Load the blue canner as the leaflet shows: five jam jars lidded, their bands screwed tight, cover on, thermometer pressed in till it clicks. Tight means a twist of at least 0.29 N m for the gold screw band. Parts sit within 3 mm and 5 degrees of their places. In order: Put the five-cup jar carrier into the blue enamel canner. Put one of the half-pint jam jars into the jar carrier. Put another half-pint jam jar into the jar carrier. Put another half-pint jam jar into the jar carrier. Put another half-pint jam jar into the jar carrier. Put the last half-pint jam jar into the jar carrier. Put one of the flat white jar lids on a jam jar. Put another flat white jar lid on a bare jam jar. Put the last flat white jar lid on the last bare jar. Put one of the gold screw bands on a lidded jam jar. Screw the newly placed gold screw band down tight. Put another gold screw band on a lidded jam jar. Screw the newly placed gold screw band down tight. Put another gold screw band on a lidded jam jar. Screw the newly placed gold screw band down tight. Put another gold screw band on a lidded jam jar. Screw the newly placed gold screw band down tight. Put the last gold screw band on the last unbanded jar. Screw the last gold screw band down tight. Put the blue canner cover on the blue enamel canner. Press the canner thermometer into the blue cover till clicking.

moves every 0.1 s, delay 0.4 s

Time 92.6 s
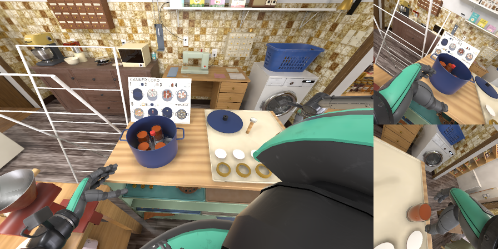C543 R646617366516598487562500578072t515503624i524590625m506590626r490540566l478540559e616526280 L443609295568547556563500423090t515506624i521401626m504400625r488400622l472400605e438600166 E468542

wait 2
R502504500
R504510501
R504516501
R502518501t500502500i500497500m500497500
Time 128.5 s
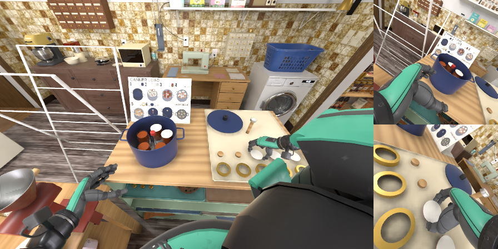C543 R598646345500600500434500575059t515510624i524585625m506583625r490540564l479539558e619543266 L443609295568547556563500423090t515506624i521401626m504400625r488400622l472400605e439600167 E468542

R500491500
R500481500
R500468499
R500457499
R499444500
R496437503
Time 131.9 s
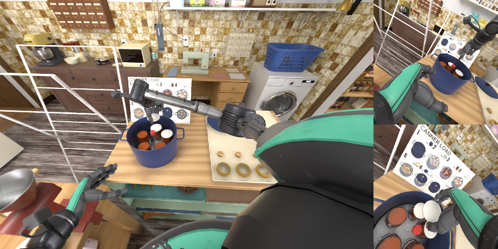C543 R458603369500600500510500600058t515510624i524584625m506583625r490541561l478539556e538567325 L443609295568547556563500423090t515506624i521401626m504400625r488400622l472400605e439600166 E468542

R500500500501500501500
hold
hold
hold
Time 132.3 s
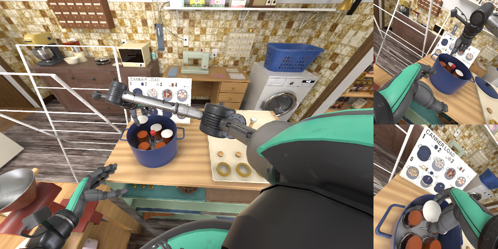C543 R446603365501600500517500599058t515510624i524584625m506583625r490541561l478539556e525566323 L443609295568547556563500423090t515506624i521401626m504400625r488400622l472400605e439600167 E468542

hold
R498510498
R495521496
R492536494
R491543493
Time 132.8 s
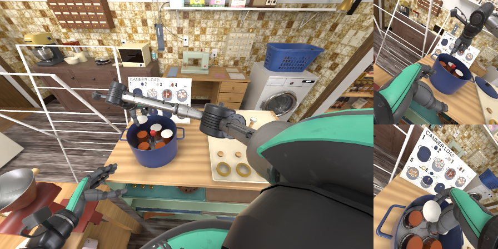C543 R446603365500600500517500599058t515510624i524584625m506583625r490541561l478539556e525566323 L443609295568547556563500423090t515506624i521401626m504400625r488400622l472400605e439600167 E468542

R494540495
R497530498
R500520500
R500513499t501503500m500499500
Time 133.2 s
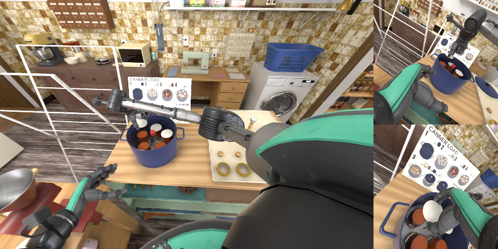C543 R444611364500600500517500599058t515510624i524584625m506583625r490541561l478539556e523569321 L443609295568547556563500423090t515506624i521401626m504400625r488400622l472400605e439600167 E468542

R500505500500500500500t500501500i500499500
Rt500499500i500501500m500501500
Rt500499500i500502500m500502500
Rt500498500i500502500m500503500
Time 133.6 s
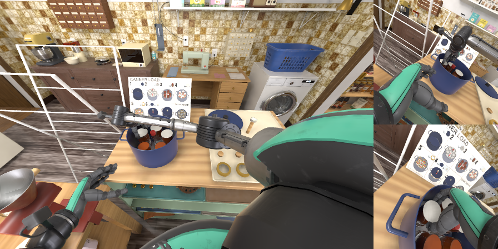C543 R442624362500600500517500599058t515510624i524584625m506583625r490541561l478539556e522574317 L443609295568547556563500423090t515506624i521401626m504400625r488400622l472400605e439600166 E468542

R501500500t500497500i500503500m500503500
Rt500496500i500503500m500504500r500500501l500500501
Rr500500502l500500502
hold
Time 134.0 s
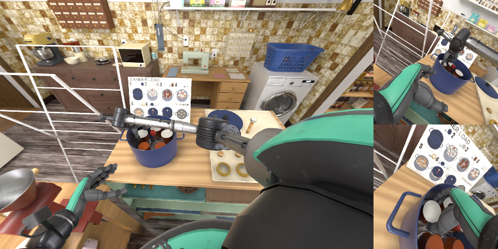C543 R442626362500600500517500599060t515509624i524585625m506584625r490541561l478539556e521574317 L443609295568547556563500423090t515506624i521401626m504400625r488400622l472400605e439600167 E468542

Rr500500502
Rr500500502l501500502
Rr500500502
hold
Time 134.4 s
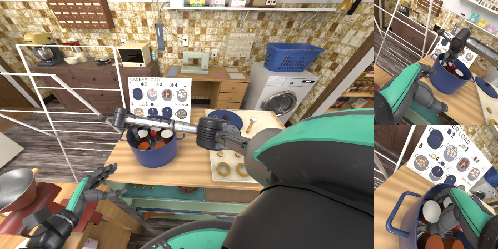C543 R442626362500600500517500599068t515505624i524588625m506588625r490541563l478539557e521574317 L443609295568547556563500423090t515506624i521401626m504400625r488400622l472400605e439600167 E468542

Rr500499501
hold
R500498500
R500489500e501494504
R500477500e502490506
R502461500e503486509
R507451501500499500500t500498500i500502500m500502500e508485511
R526453508500495500500e528488516
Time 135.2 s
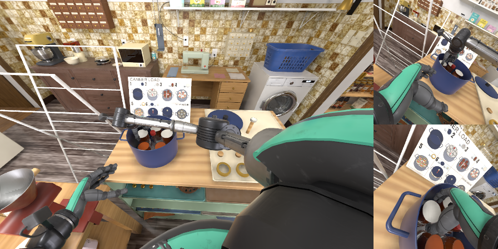C543 R442626362500600500517500599068t515505624i524589625m506588625r490540566l479539559e521574317 L443609295568547556563500423090t515506624i521401626m504400625r488400622l472400605e439600167 E468542

R546464514499492500500e550493517
R563480520499490499500e566497514
R569493522500489499500e573497507
R571501522500488499500e576495500
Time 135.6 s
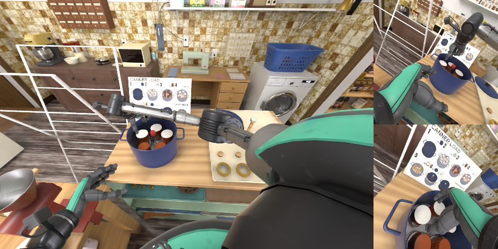C543 R443612363500600501516499599069t515505624i524589625m506589625r490540566l479539559e523569320 L443609295568547556563500423090t515506624i521401626m504400625r488400622l472400605e439600167 E468542

R570500521499488500500
R569500521499488500500
R569499520500488500500
R570500518500488500500
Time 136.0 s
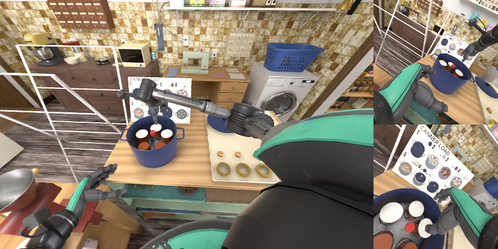C543 R469602371500600501501499600072t515503624i524590625m506590625r490540566l479539559e547567326 L443609295568547556563500423090t515506624i521401626m504400625r488400622l472400605e438600166 E468542

R572500515500488500500
R572500511500487500500
R572499506500487499500
R572499501499488499500
